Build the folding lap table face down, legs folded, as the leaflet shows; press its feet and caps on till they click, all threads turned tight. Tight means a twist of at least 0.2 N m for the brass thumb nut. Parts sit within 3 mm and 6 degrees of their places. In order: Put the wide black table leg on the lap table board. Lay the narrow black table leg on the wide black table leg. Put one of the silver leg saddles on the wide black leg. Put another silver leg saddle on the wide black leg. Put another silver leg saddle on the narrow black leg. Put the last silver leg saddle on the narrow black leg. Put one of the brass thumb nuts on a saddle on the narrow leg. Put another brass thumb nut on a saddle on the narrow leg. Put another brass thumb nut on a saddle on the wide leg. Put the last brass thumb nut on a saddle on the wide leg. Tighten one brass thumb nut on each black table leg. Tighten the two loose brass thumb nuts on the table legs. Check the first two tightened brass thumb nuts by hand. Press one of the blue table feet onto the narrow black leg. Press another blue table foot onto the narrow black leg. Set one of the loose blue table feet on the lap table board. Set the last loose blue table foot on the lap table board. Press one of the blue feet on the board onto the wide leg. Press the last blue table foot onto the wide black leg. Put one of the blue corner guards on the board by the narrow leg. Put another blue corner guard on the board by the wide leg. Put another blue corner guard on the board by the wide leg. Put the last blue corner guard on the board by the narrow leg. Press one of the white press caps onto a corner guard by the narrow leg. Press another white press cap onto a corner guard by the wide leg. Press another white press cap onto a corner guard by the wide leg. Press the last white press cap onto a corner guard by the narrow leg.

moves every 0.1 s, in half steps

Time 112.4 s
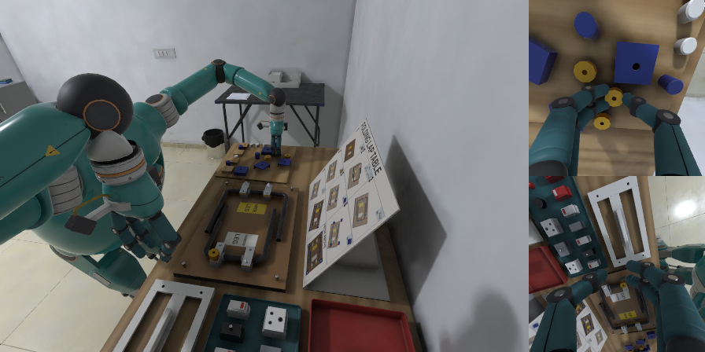C534 R453582321500600500410500544026t500478645i512521647m488520647e395556287 L510635498500600500520500598016t500515645i512482647m488483646e452559541

hold
Lt500483493
Lt500482492i500517494m500514495
hold
L500488500t500481492
L500466500i500518493m500515494
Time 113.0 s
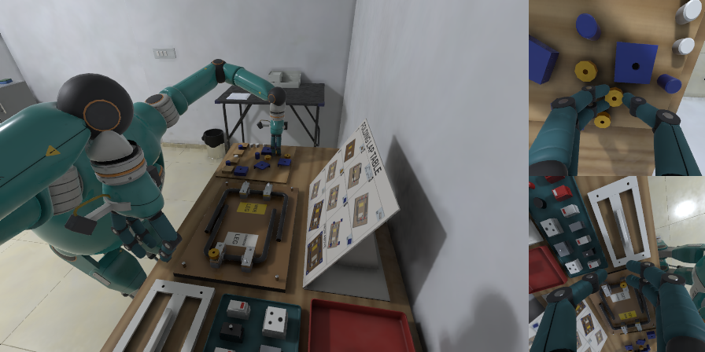C534 R453582321500600500410500544026t500478645i512521647m488520647e395556287 L510634498500600500520500598016t500515645i512482647m488483646e452559541

L500442496t500481491
L497428488t500480491m500516494
L494432464500502500500
L491450434500504500500
L485470407500504500500t500479490i500519493e536480464
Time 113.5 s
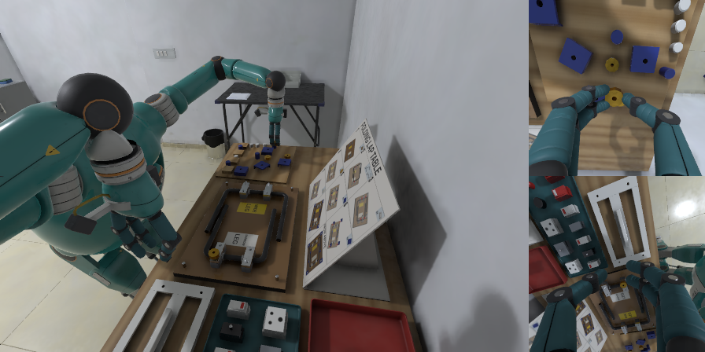C534 R453582321500600500410500544026t500478645i512521647m488520647e395556287 L508618488500600500522500598015t500515645i512482647m488483646e452556539

L485486394500506500500m500517493
L483496389500506500500t500478489i500520492
L481502388500506500500
L482500386500506500500
L482500386499506502500e548484428
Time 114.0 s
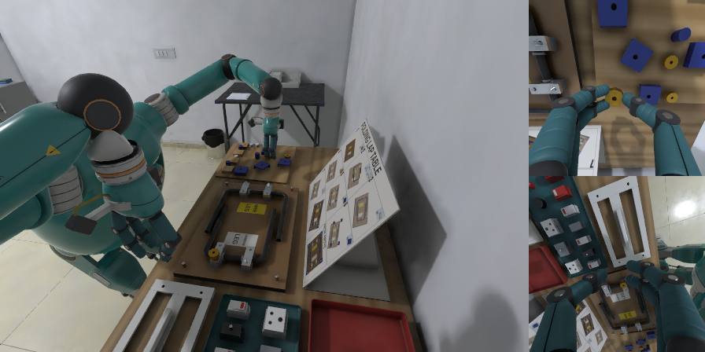C534 R453582321500600500410500544026t500478645i512521647m488520647e395556287 L503617458500600501527499596015t500515645i512482647m488483646e466553525

L483500389497506501500
L483500389498506499500
L483500389
L481500388500506500500
L481498388
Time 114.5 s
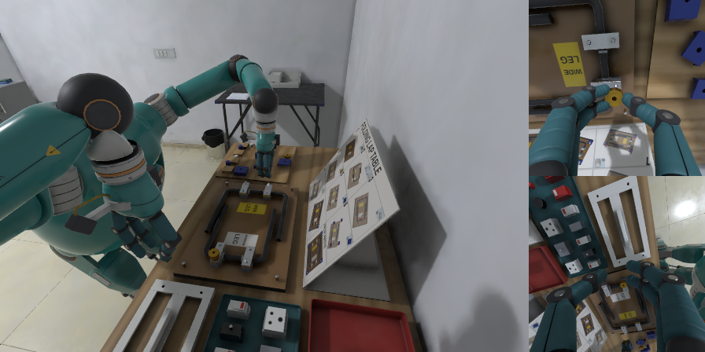C534 R453582321500600500410500544026t500478645i512521647m488520647e395556287 L498617428500600501532499595015t500515645i512482647m488483646e477550502

L481500388498506499500e521490402
L481500388498506499500
L481498388498506499500
L482500391499506502500
L482500391499506502500
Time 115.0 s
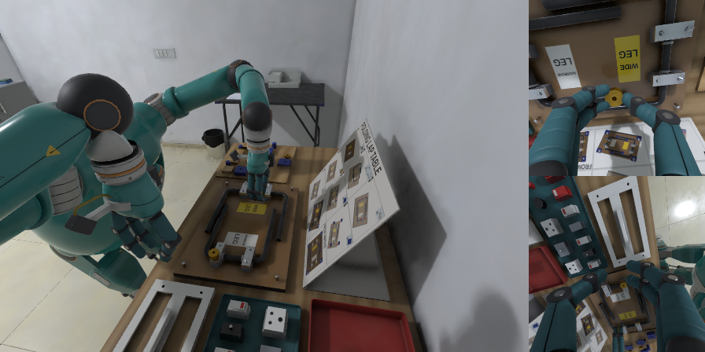C534 R453582321500600500410500544026t500478645i512521647m488520647e395556287 L493617398499600501537500593015t500515645i512482647m488483646e481550474

L480500390498506499500
L480500390498506499500
L480498390498506499500
L480500390498506499500
L481502392498506499500
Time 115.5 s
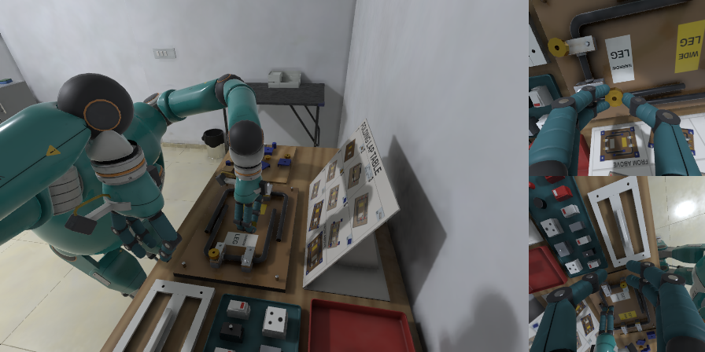C534 R453582321500600500410500544026t500478645i512521647m488520647e395556287 L487617368499600500542500591015t500515645i512482647m488483646e475554444

L483508398500506500500
L486516419
L490524449499502497500
L498522479
L501512494
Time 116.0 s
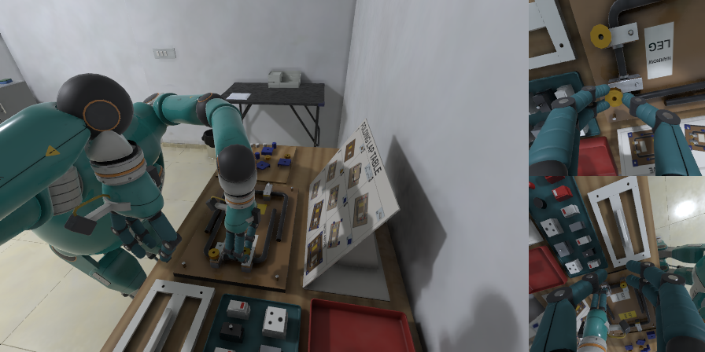C534 R453582321500600500410500544026t500478645i512521647m488520647e395556287 L484622353500600501544500590015t500515645i512482647m488483646e464562424

hold
hold
hold
L502508501
L502516501
L500516500
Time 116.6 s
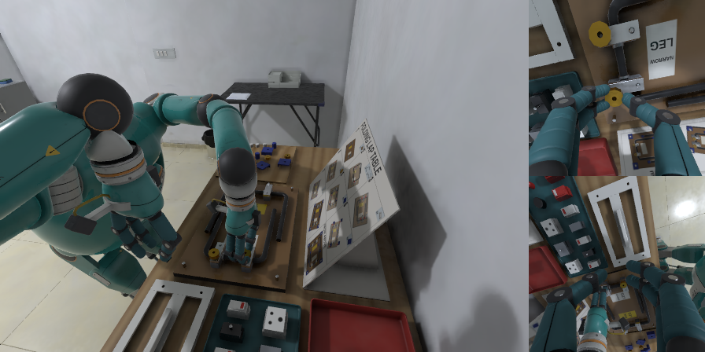C534 R453582321500600500410500544026t500478645i512521647m488520647e395556287 L485624353500600500544500590015t500515645i512482647m488483646e464563425

L500512500
L500508500t500479490m500518492
hold
hold
hold
